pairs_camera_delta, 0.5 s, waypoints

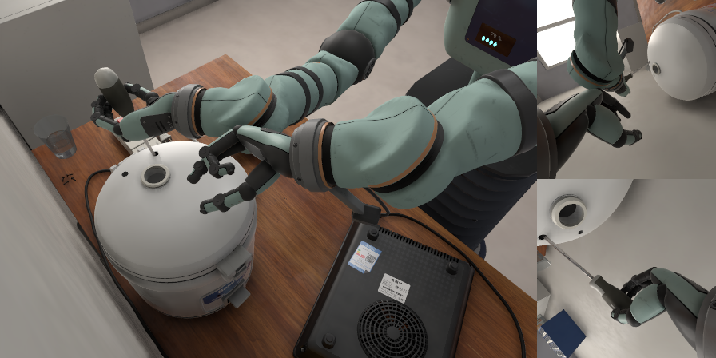R -205 -111 558, -64 -58 50, -75 61 -25, 23, tips 13 20 104, 19 56 105, 5 56 105. L -68 11 429, -81 56 16, 41 74 -54, 15, tips 13 -20 104, 13 -59 105, 5 -37 62. Camera 778, 1 -59 -80

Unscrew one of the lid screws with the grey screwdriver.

R: position x=+0 y=+2 z=+3 rotation rx=+0.0 ry=+1.2 rz=+1.4 grip=-15 thumb thumb_x=+4 thumb_y=+16 thumb_z=-4 index index_x=-1 index_y=-7 index_z=-2 middle middle_x=+0 middle_y=-7 middle_z=-3 | L: position x=+0 y=-1 z=+0 rotation rx=-0.1 ry=+0.0 rz=+0.0 grip=-1 thumb thumb_x=+0 thumb_y=+0 thumb_z=+0 index index_x=+0 index_y=+0 index_z=+0 middle middle_x=+0 middle_y=+0 middle_z=+0
